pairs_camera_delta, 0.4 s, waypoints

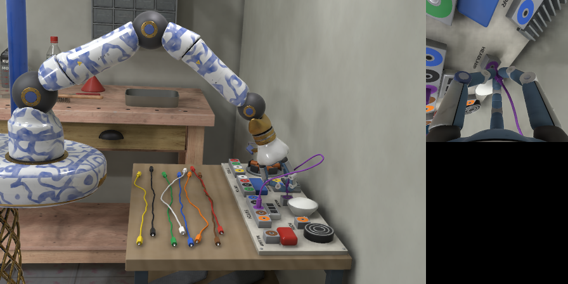R 205 123 1449, 41 86 30, 90 -43 -1, 6, tips 0 -11 144, 10 5 145, -10 6 145. Base. Camera 562, 6 -96 -27

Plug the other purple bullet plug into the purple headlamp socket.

position x=+1 y=+9 z=+1 rotation rx=-0.3 ry=+0.0 rz=+0.0 grip=+3 thumb thumb_x=+0 thumb_y=+14 thumb_z=-9 index index_x=-27 index_y=-10 index_z=-19 middle middle_x=+26 middle_y=-12 middle_z=-18 | base forward=+0 left=+0 turn_left=+0.0
